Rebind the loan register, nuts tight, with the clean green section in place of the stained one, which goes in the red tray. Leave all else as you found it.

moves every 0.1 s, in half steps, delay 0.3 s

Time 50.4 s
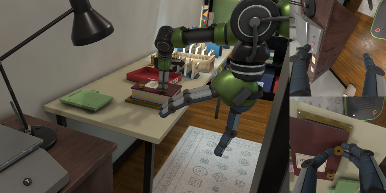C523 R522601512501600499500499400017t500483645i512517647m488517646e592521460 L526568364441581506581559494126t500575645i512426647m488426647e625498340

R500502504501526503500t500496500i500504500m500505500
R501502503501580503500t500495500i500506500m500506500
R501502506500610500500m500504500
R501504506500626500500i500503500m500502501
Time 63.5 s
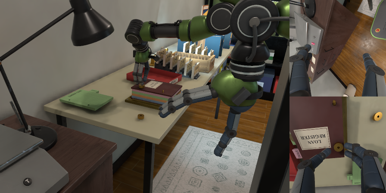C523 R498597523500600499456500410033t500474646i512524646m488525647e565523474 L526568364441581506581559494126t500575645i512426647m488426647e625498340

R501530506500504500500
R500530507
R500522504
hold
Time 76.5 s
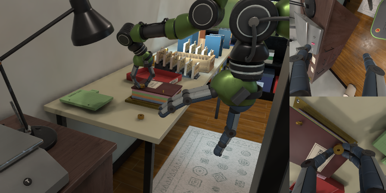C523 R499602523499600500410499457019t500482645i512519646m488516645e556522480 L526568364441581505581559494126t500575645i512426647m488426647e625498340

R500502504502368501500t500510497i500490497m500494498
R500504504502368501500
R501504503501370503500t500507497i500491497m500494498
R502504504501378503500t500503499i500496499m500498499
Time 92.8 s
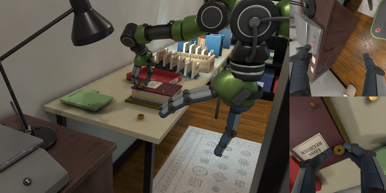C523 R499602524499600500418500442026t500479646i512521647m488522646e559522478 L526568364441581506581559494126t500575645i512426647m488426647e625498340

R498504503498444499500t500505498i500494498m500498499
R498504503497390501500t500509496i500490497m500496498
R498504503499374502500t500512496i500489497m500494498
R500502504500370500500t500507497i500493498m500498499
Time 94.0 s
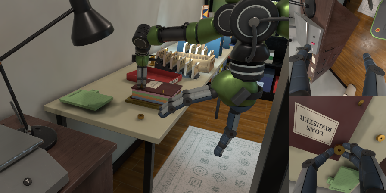C523 R498602523500600499514499401018t500484645i512521647m488517645e571524471 L526568364441581506581559494126t500575645i512426647m488426647e625498340

R503504507500506500500t500496500i500504500m500504500
R503504507500564500500t500494500i500505500m500504500
R501504506500602500500t500494500i500502499m500505500
R501504506502620501500m500505500
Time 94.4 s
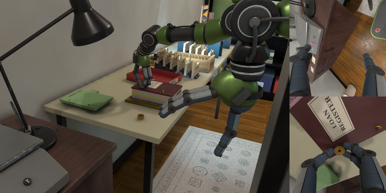C523 R498601523500600500562500422022t500482645i512523647m488520646e577524467 L526568364441581506581559494126t500575645i512426647m488426647e625498339

R500502504502628501500t500497500m500502500
R501502503501630498500i500499500
R501502503501630498500
R501504503499630497500t500503500i500497500m500497500
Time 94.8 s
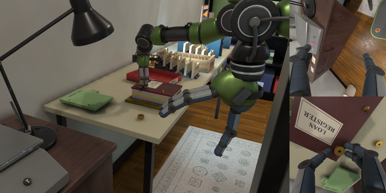C523 R499602524500600499508499400032t500476645i512525646m488525646e573524470 L526568364441581506581559494126t500575645i512426647m488426647e625498340

R502504501498630499500i500495500m500491500
R502504501498630499500t500504500m500496500
R500502500499630497500t500504500i500496500m500496500
R500502500499616497500i500501500m500496500
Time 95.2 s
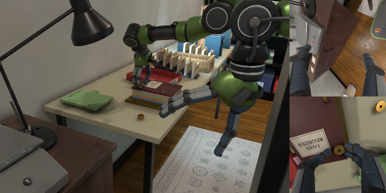C523 R499602524499600500434499424031t500476645i512524646m488524646e562523476 L526568364441581506581559494126t500575645i512426647m488426647e625498340

R499502502498542499500t500504500
R500504504497458501500t500501500i500498500m500499500
R500504504497398501500t500505498i500494499m500498499
R500504504500376500500t500508497i500491498m500496498
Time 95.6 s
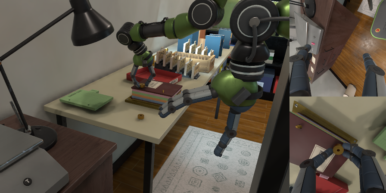C523 R499601523500600500401500489022t500480645i512521647m488517646e551521483 L526568364441581506581559494126t500575645i512426647m488426647e625498340

R500504504500370500500t500509497i500491498m500495498
R500504504500368500500t500508497i500491497m500495498
R501502503502368501500t500508497i500489497m500493498
R501502503501368503500
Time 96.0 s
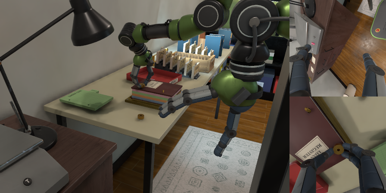C523 R498601524500600499429499430018t500483644i512520647m488516645e559523478 L526568364441581506581559494126t500575645i512426647m488426647e625498340

R502504504501368503500i500488496
R502504504501370503500t500506498i500491497m500495498
R502504504502380501500t500502499i500497499m500498499
R504504505502390501500t500499500i500501500m500501500
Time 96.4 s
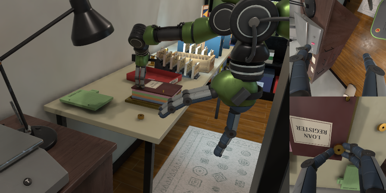C523 R498601523500600499490499400017t500484644i512520647m488515646e568524473 L526568364441581506581559494126t500575645i512426647m488426647e625498340

R503504507502426501500t500498500i500502500m500502500
R504504509501492503500t500497500i500503500m500503500
R505504508499554502500t500496500i500504500m500503500
R503504507500596500500i500503500
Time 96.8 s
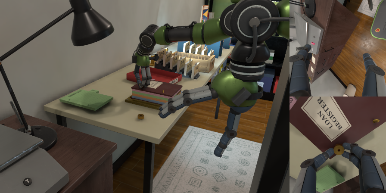C523 R498601523501600499557499418019t500483644i512521647m488517646e576524468 L526568364441581506581559494126t500575645i512426647m488426647e625498339

R501502506502616501500
R498502506503626499500
R500502504503630499500
R500502504501632498500
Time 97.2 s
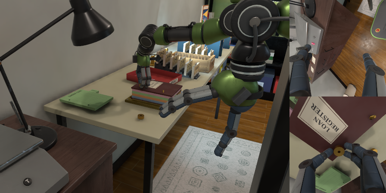C523 R499602523501600498530498405027t500479644i512525647m488521646e575524469 L526568364441581506581559494126t500575645i512426647m488426647e625498339

R501502503501630498500t500499502i500497500m500501501
R502504501498630499500t500502502i500494500
R500504500498630499500t500502501
R500504500498630499500t500505500i500494500
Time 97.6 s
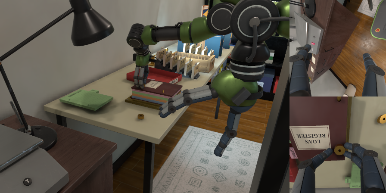C523 R499601524499600500445500416028t500478644i512525647m488522646e563523475 L526568364441581506581559494126t500575645i512426647m488426647e625498340

R500502500498628499500t500502499i500499499m500498499
R501502503498594499500t500505498i500497498m500495498
R501502503497552498500t500508496i500494497m500492497
Rt500510496i500491497m500491498
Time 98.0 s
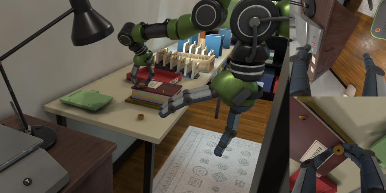C523 R499601523499600500405499470024t500481646i512520647m488523647e555522480 L526568364441581506581559494126t500575645i512426647m488426647e625498340

hold
R498502503t500505498i500493498m500498500
R498502503500496500500t500505499
R498502503499464502500
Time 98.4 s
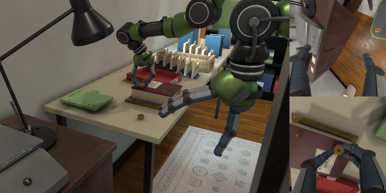C523 R499601523500600500400500502018t500483644i512519646m488516645e550520484 L526568364441581506581559494126t500575645i512426647m488426647e625498340

R497502505499422502500
R498504506499388502500
R500504504502374501500
R500502504502372501500
R500502504502370501500
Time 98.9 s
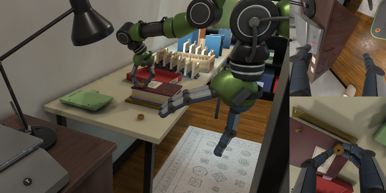C523 R499601523500600499401500483018t500483645i512519646m488516645e552521483 L526568364441581506581559494126t500575645i512426647m488426647e625498340

R500504504500370500500t500507498i500492498m500497499
R500504504500370500500i500491498m500495499
R500504504500370500500t500508497i500489497m500494498
R501504503499370502500i500490497
